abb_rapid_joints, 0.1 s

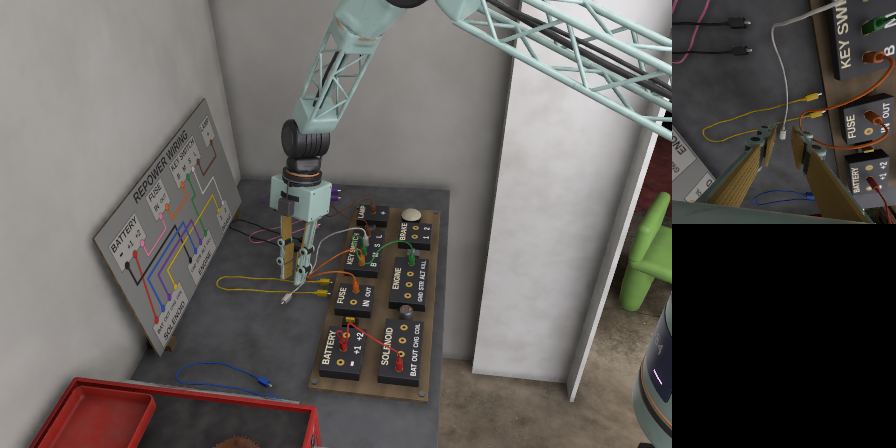R joints 24 66 85 31 32 63, 870 -278 68, 12 25 -96, -91 42 0, 29. Torso joints 332. Base. Camera 528 738 1027, 17 -77 -61, -98 -18 -6
MoveAbsJ [24.4,65.9,85.3,31.2,32.4,63.4], vmax, fine, tool0;
g_MoveTo 29.1;
Set_torso [331.9];
Set_base [0.0,0.0,0.0];

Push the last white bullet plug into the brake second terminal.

MoveAbsJ [24.2,66.0,85.2,31.2,32.4,63.6], vmax, fine, tool0;
